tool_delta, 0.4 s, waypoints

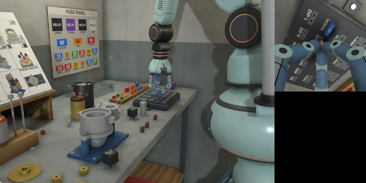R 93 274 1006, -1 100 1, -91 -1 42, 0, tips 0 -9 145, 5 6 144, -5 6 143. Base. Camera 329, 0 26 97, 100 0 0

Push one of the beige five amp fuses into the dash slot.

R500501507500500500544t500532475i466478461m534477462
